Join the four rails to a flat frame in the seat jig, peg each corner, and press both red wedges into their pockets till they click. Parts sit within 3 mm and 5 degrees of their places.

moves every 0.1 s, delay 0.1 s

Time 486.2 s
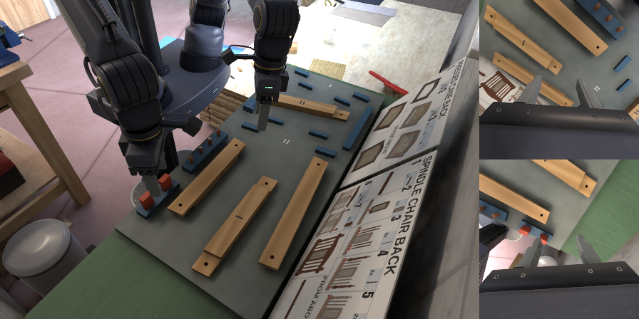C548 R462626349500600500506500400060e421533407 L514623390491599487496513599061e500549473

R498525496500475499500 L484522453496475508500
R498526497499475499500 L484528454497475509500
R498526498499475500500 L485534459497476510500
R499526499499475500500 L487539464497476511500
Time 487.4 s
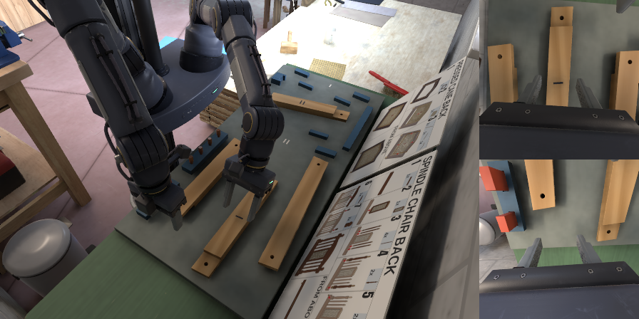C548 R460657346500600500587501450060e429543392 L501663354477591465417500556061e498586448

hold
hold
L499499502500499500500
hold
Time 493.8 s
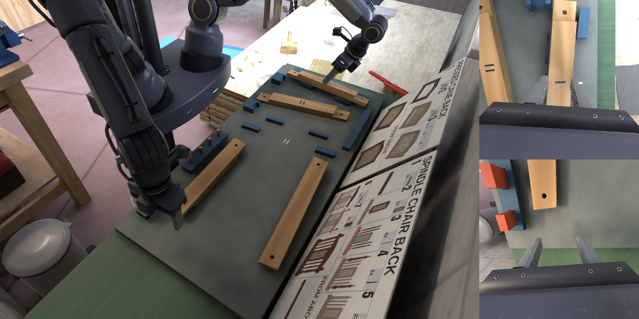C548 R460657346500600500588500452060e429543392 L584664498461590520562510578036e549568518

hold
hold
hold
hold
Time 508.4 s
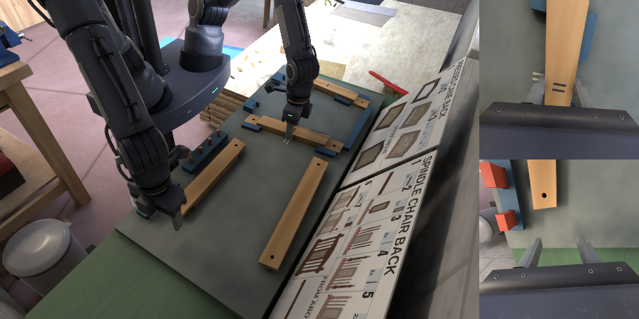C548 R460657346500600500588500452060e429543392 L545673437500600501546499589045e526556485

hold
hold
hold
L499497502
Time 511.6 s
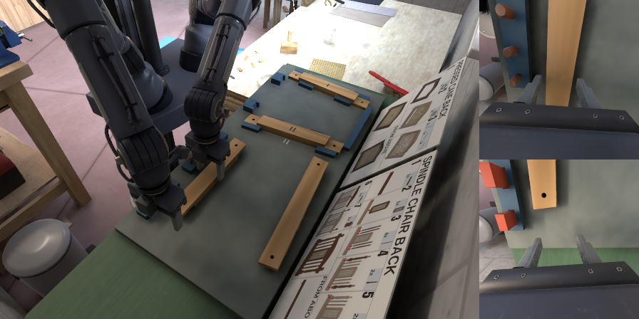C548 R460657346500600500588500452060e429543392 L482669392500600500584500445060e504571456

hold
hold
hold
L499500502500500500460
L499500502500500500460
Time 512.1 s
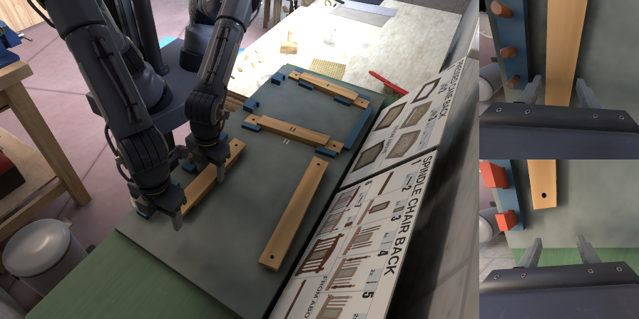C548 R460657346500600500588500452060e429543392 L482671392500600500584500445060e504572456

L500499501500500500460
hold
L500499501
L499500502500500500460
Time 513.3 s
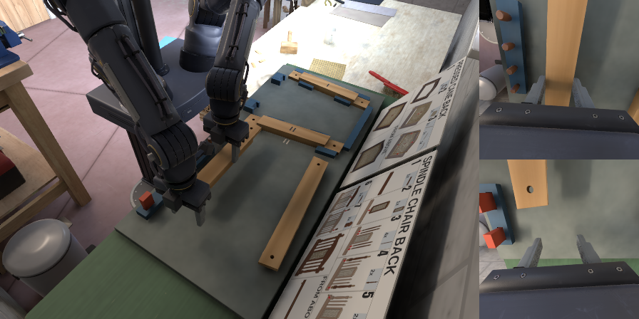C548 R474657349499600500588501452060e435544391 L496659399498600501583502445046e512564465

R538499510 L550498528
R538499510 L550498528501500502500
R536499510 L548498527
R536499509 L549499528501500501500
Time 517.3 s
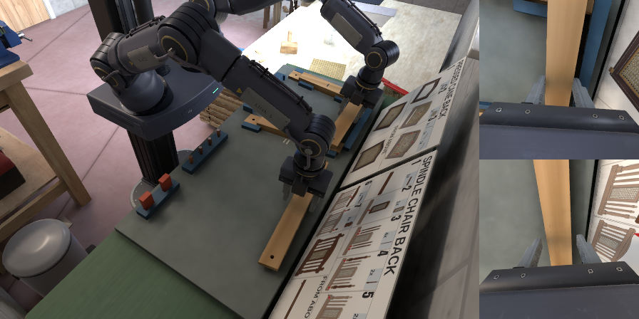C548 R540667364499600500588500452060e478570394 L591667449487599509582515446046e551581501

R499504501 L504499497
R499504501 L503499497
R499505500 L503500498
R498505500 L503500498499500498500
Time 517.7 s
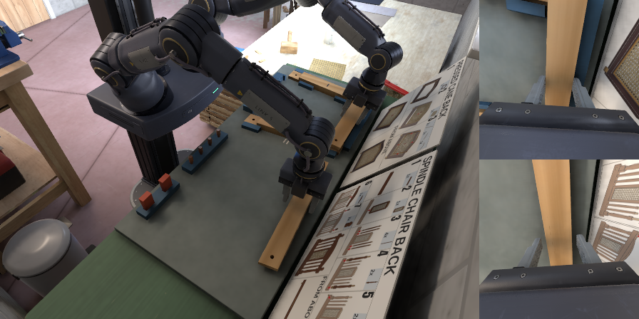C548 R540668364499600500588500452060e478571394 L593668448487599509583515446046e552584499

R498505500500500499500 L502501500497500495500
R499505501 L500502501496500492500
R500505501 L500503502496500490500
R500505501 L499503502496500491500
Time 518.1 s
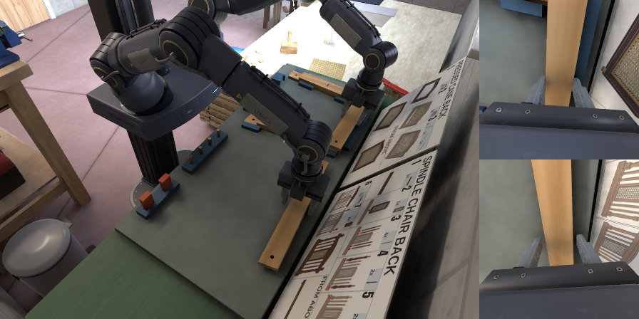C548 R540671364500600500588500452060e479572394 L594669448495600505583507445046e551581501

R499504500 L498501500497500495500
R499503500 L497499498
R499502500 L497500498499500500500
L498502498498500501500
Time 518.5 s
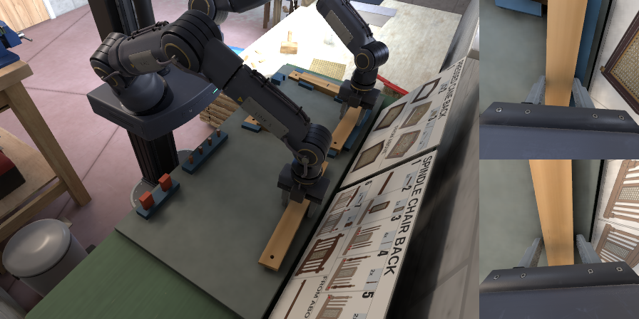C548 R540673364500600500588500452060e479573393 L594670448501600502584500445046e550577504

hold
hold
L499499500
hold
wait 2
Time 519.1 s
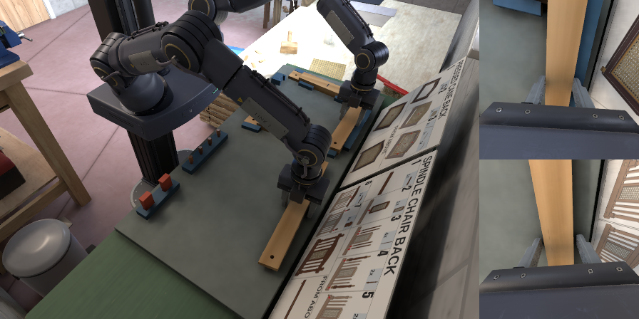C548 R540673364500600500588500452060e479573393 L594671448500600500584500445046e551578504

L499499500
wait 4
R499499501500500500460 L499499500500500500514
R499499501500500500460
R499499500500500500460
R499499500
R499499500500500500460
R499499501500500500490
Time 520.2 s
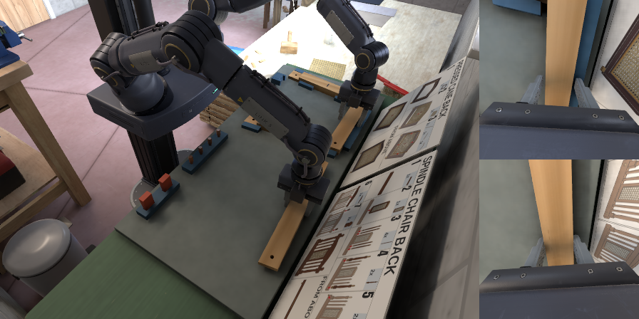C548 R540673364500600500588500452045e479573393 L594671448500600500584500445060e551578504

R499494501500500500490 L499494501
R499483501500500500490 L498484501
R499474509500500499500 L495474507
R498472527 L491470521499500500500
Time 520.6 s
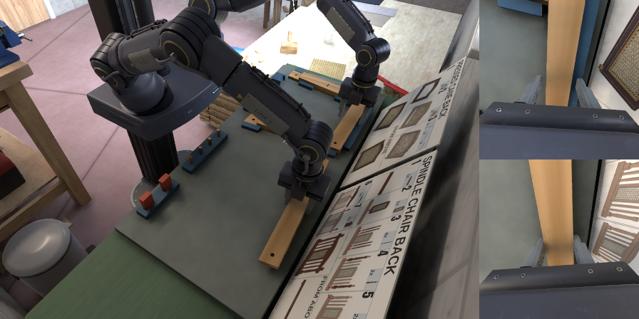C548 R540669364500600500588500452045e479572394 L593667448500600500584500445060e550576505

R498478544499501499500 L489473532
R498487553499501499500 L488483535
R498495555499501498500 L489492531
R498498554 L492497524
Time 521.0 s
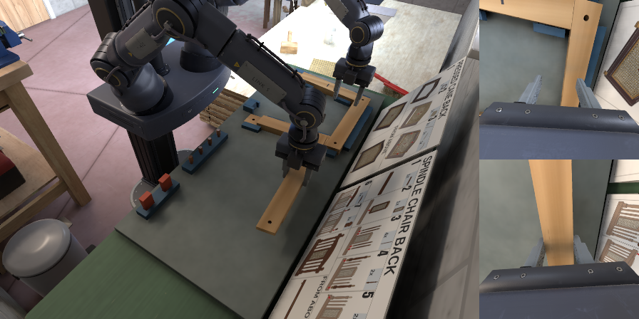C548 R539662382502600499587498451045e476560401 L589657460500600499584499445060e546565515

R498499556500501499500 L494499516
R498499555500501499500 L497499507
R498499554500501498500
R497498555 L499499500
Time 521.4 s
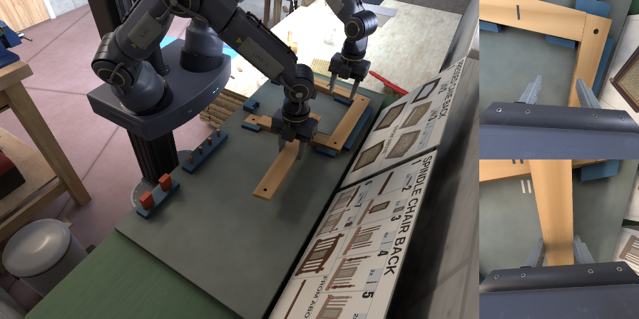C548 R539662403504600498586496450045e476554412 L587657466500600499584500445060e545561521

R497498556499501498500
R498498555
R498499556e505495536
R497499555500500499500
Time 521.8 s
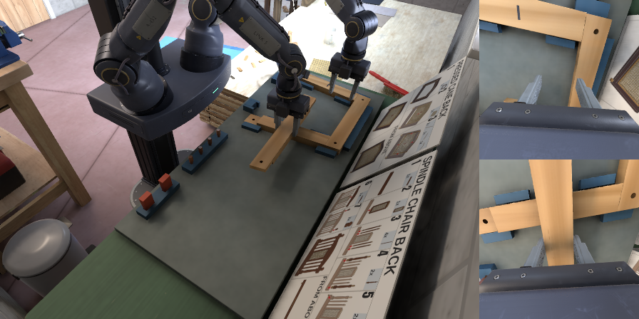C548 R538662429506600497585493448045e477550425 L587657466500600500584500445060e545561521

R497499556500501498500
R497498555500501498500
R498498555499501498500
R498499555
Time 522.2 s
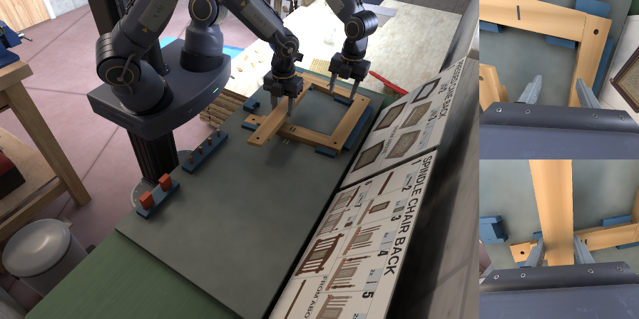C548 R537662452508600496584491447045e478548440 L587657466500600500584500445060e545561521

R498499554500501498500
R497499553500501498500
R497498547
R498499542500500499500
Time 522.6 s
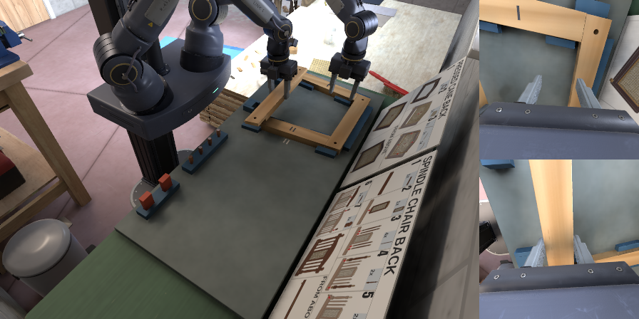C548 R537662472511599495583488446045e478549455 L587657466500600500584500445060e545562521

R498502531500500499500
R498507518500500499500
R498508509
hold
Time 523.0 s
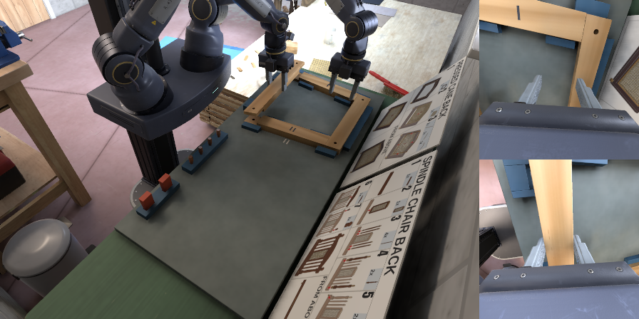C548 R536665486512599494583487446045e478552464 L587657466500600500584500445060e545562521

hold
hold
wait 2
R499501499
R499503499
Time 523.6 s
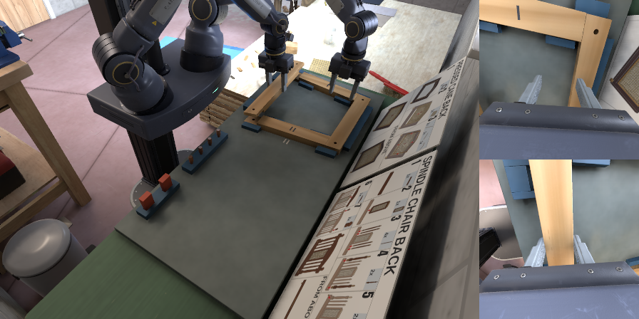C548 R536665486512599495583487446045e478553465 L587657466500600500584500445060e545562521

R499505499500501499500
R499504500
R497502501
R496501502500500501500
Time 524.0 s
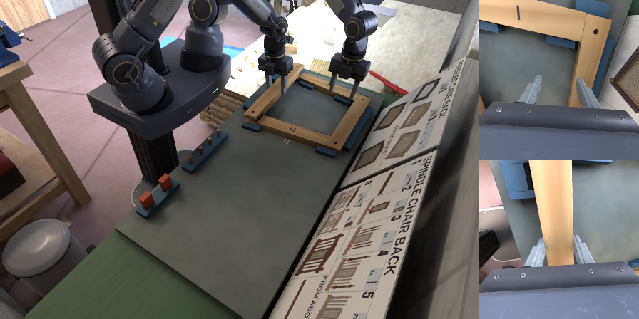C548 R536667486512599495583487445045e479554466 L587657466500600500584500445060e545562521

R497502501502500503500
R497504501504500505500
R498505500505500505500
R498505500505500505500
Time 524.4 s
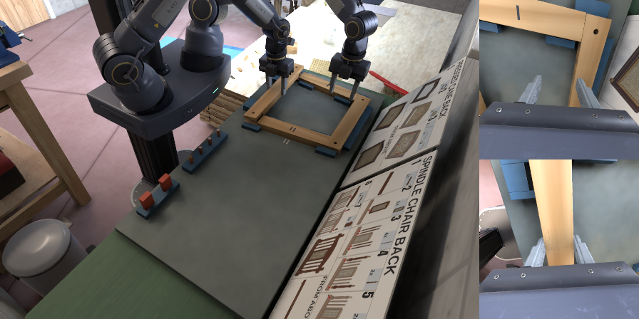C548 R536669486508600498583492445045e481555464 L587657465500600500584500445060e545562521

R498505500505500504500
R498503499504500502500
R497501497502500501500
R496500497500500501500
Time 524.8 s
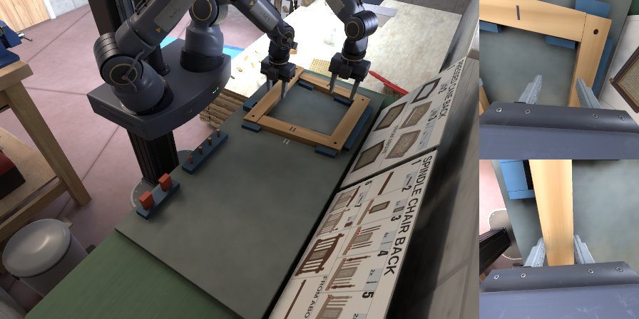C548 R536671486503600504584499445045e484557458 L587657466500600500584500445060e545561521

R497502499498500501500
R498504499497500502500
R499504498497500502500
R500503498
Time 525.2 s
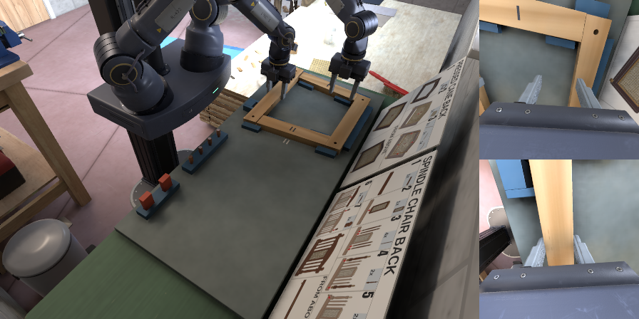C548 R536672486502600502584500445045e485558459 L587657466500600500584500445060e545561521

R501501498
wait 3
R499500498499500500514
hold
R499499498
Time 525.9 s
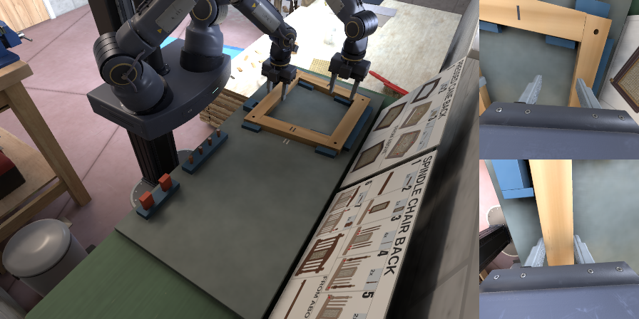C548 R536673485500600500584500445045e486559460 L587657466500600500584500445060e545562521

hold
hold
R499499500500500500500
hold
R499498500
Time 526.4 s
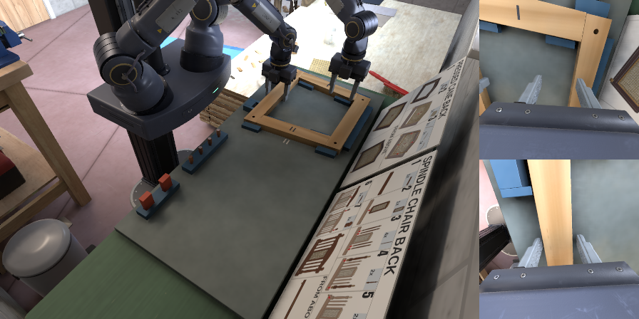C548 R536673485500600500583500445059e486559460 L587657466500600500584500445060e545562521

R499488500
R497477498
R488469488
R478470475
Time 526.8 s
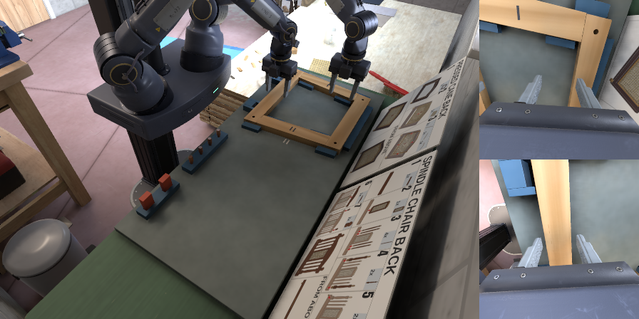C548 R536667484500600500584500445059e484557459 L587657466500600500584500445060e545562521

R469480464e475472477
R464490458e476476476
R463497457e479480475
R463498455
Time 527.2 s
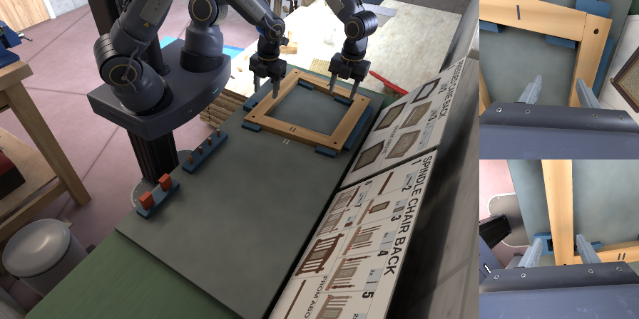C548 R525660472501600500584500445059e474545450 L587657466500600500584500445060e545562521

R462500455
R462500456
R462499457
R462499456
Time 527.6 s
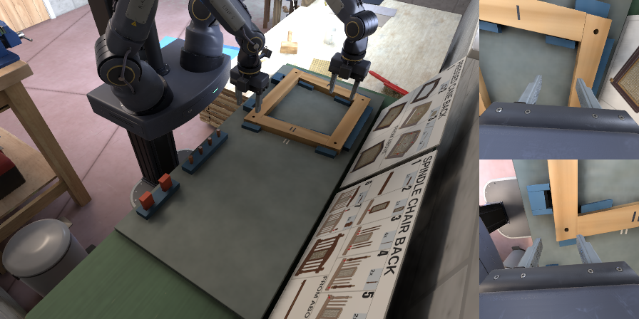C548 R508660451500600500584500445059e465538438 L587657466500600500584500445060e545562521

R463500456
R463500457
R463499457
R462499456
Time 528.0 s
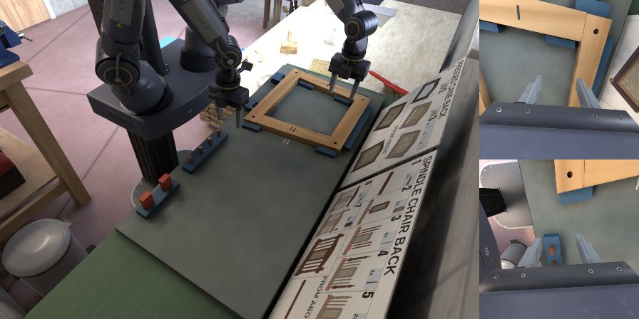C548 R493660432500600500584500445059e454534427 L587657466500600500584500445060e545562521

R462499456
R463500457
R464500458
R466501460
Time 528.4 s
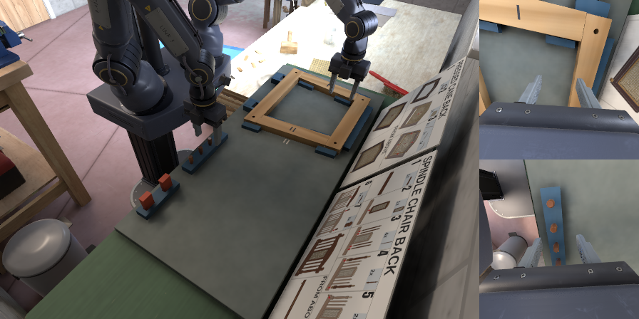C548 R478660414501600500584500445059e441532416 L587657465500600500584500445060e545562521

R473506469e489502490
R481513479
R491517489
R497516496
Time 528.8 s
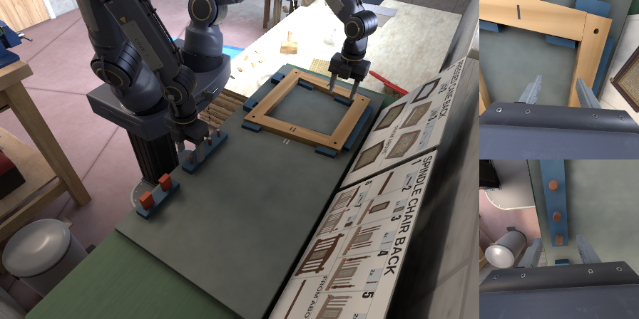C548 R468663402500600500584500445059e435533411 L587657465500600500584500445060e545562521

R500509500
hold
hold
hold
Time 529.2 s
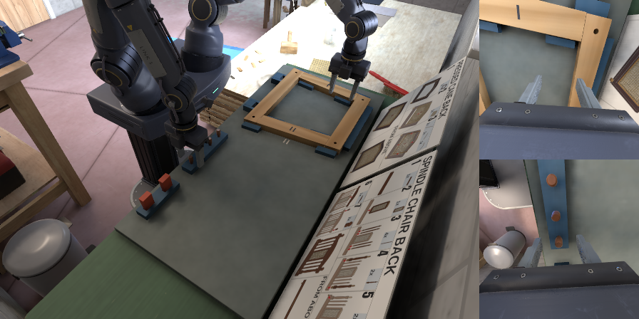C548 R468667402500600500584500445059e440535409 L587657465500600500584500445060e545562521

R499500500500500500460
R499500500500500500460
R499500500500500500460
R499499501500500500460
R499499501500500500461
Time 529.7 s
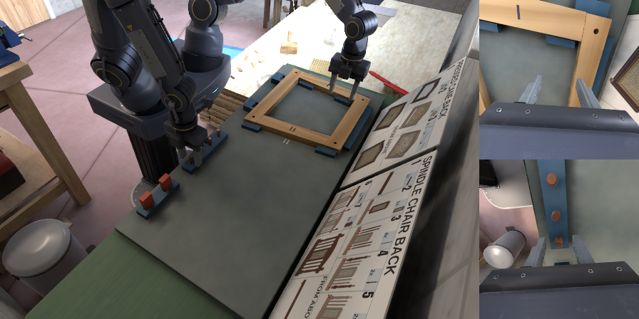C548 R468667402500600500584500445046e440535409 L587657465500600500584500445060e545562521

hold
hold
hold
R500498500
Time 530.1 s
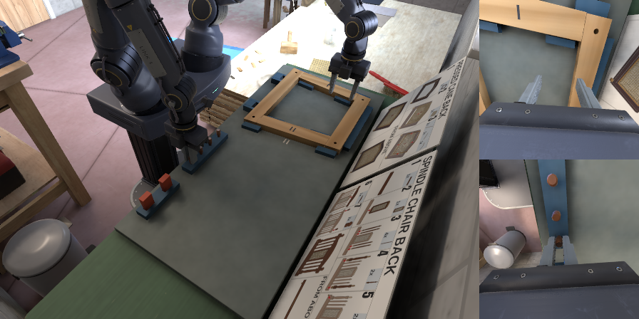C548 R468667402500600500584500445012e440535409 L587657465500600500584500445060e545562521

R500488500
R502478501
R516476504
R533481506500500500500
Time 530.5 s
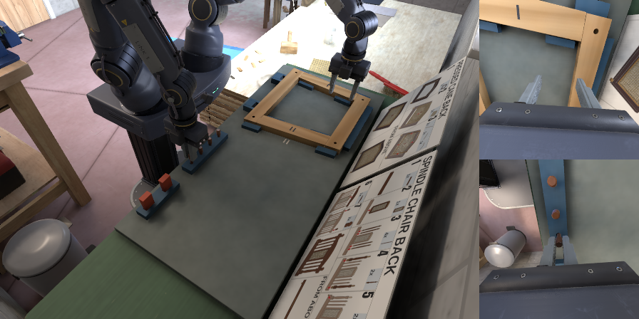C548 R468664402500600500584500445011e435533410 L587657465500600500584500445060e545562521

R546489508
R551496510
R554499510
R554500510
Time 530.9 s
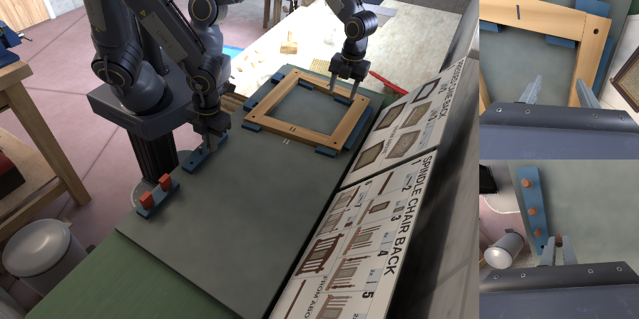C548 R485657405500600500584500445011e442534413 L587657465500600500584500445060e545562521

R554500510
R554499510
R553499509
R553499509e536517509
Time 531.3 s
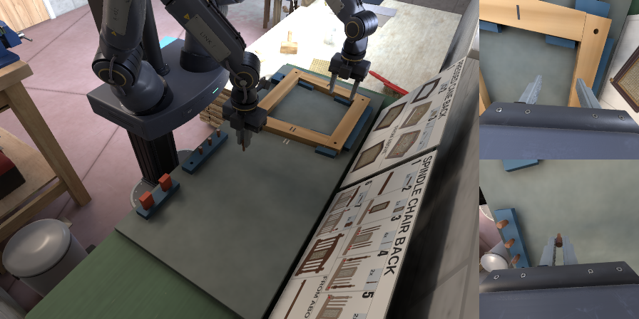C548 R508657409500600500583500445011e457539414 L587657465500600500584500445060e545562521

R553500509
R553500510
R553500509
R553499509
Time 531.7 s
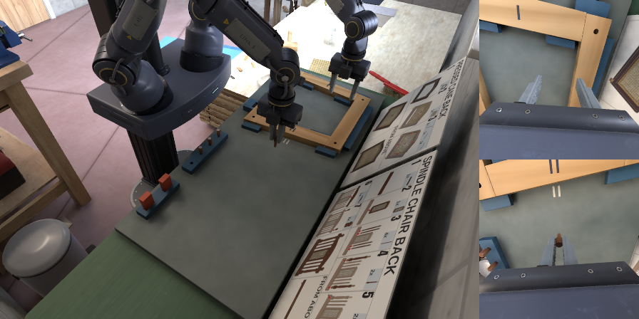C548 R529657413500600500584500445011e472547418 L587657466500600500584500445060e545561521

R553499509
R553499509
R551499509
R548500508
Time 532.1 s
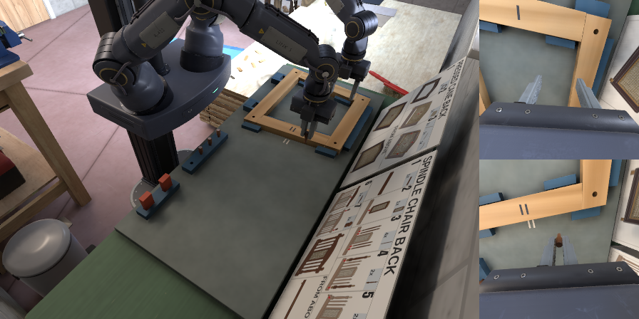C548 R554657417499600500584501445011e486560422 L587657466500600500584500445060e545561521

R543500507
R535501506
R522505504
R511509502
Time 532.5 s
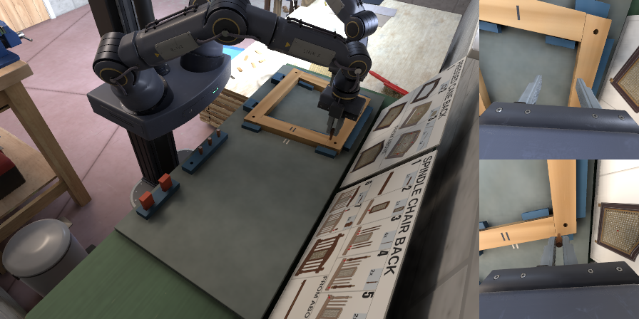C548 R572658420499600500584500445011e497577426 L587657466500600500584500445060e545561521

R503506500
hold
R499499499
hold
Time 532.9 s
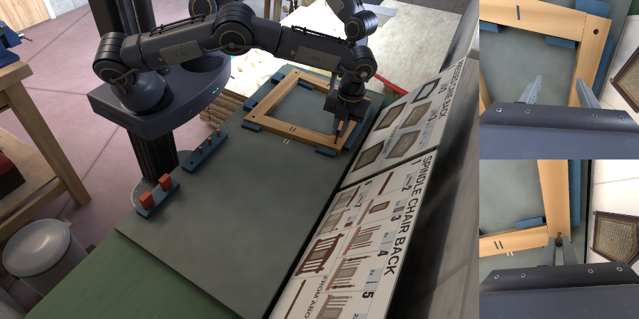C548 R576660421500600500584500445011e499582427 L587657466500600500584500445060e545561521

hold
R498499500
hold
R498500500
R499502500
R499504499
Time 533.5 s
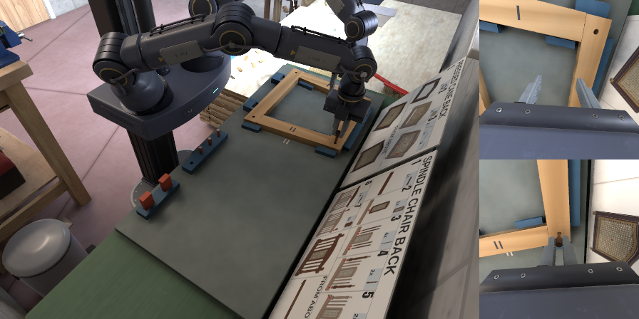C548 R576660421500600500584500445011e499582427 L587657466500600500584500445060e545561521

R499505499
R498505500
R498505500
R499506500
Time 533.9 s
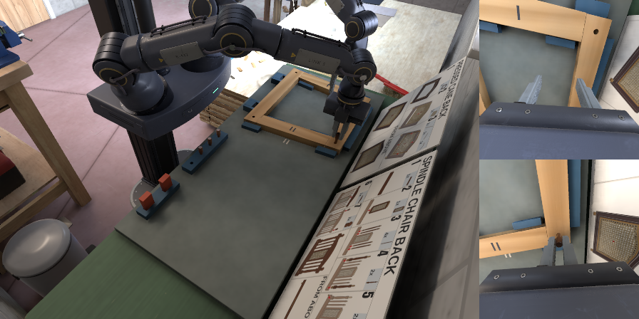C548 R576662421500600500583500445011e500584427 L587657466500600500584500445060e545561521

R499506500
R499505500
R499505500
R499505500
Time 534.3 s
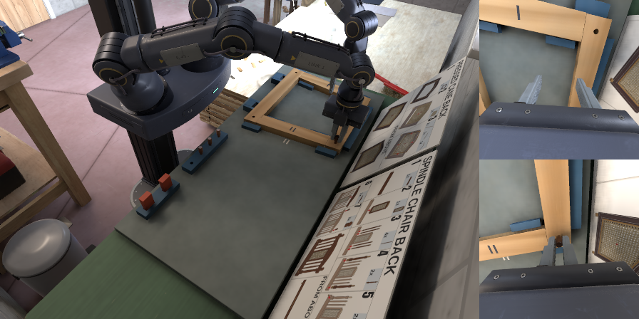C548 R576665421500600500583500445011e500585427 L587657466500600500584500445060e545561521

R499505500
R499505500
hold
R499500500
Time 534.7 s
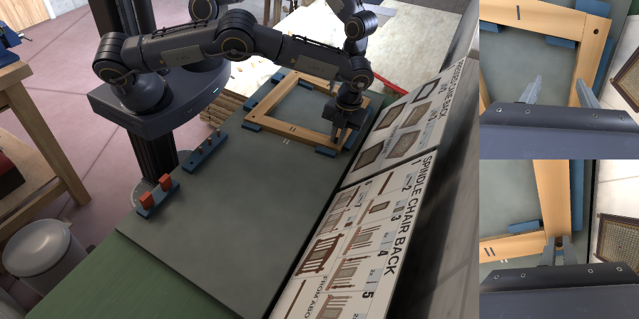C548 R576667421500600500583500445011e501586427 L587657466500600500584500445060e545561521

hold
hold
R499499500
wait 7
R498499500500500500514 L499499500500500500466
hold
hold
L498499500
hold
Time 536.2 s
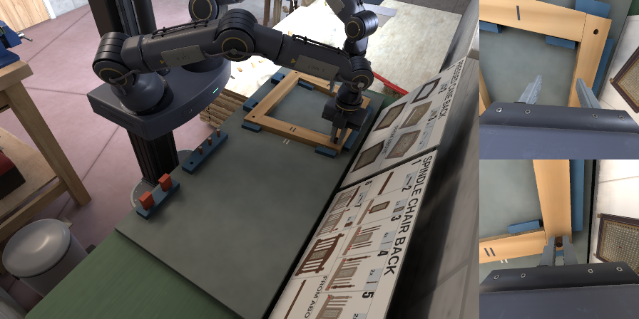C548 R576667421500600500583500445017e501586427 L587657466500600500584500445054e545561521

hold
hold
hold
L498499499
R499491500 L488499496
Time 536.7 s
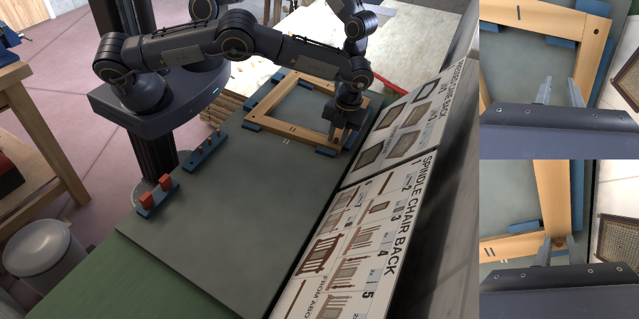C548 R576667421500600500583500445025e501586427 L587657466500600500584500445026e545561521

R498480499 L475499492
R487474493500500499500 L461498487
R473476484 L451499483
R463484475 L446499481
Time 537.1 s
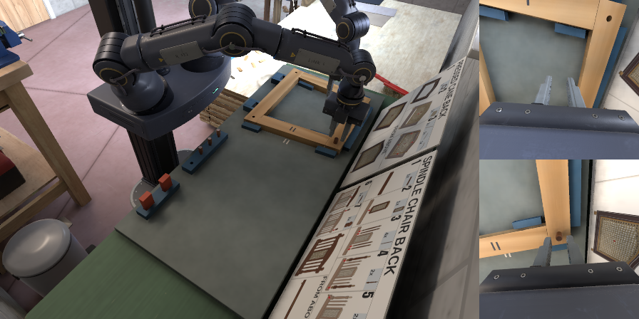C548 R575662420500600500584500445025e498581426 L581657463500600499584500445026e542558520

R458492471 L444499481
R457497472 L445499481
R458499473 L443499481
R464499477 L444499481
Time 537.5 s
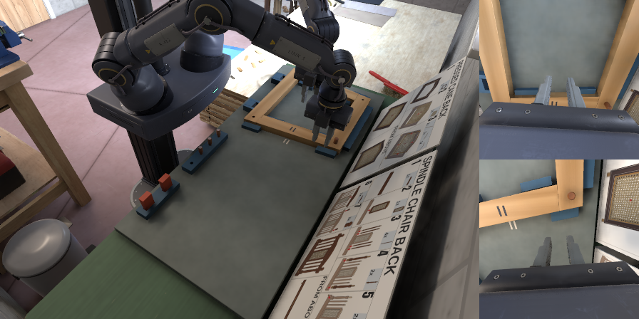C548 R558657409501600500583499445025e487564418 L556657455500600500584500445026e536552515

R469499480 L444499482
R477499485 L444499481
R483500489 L445499482
R490499494 L444500481
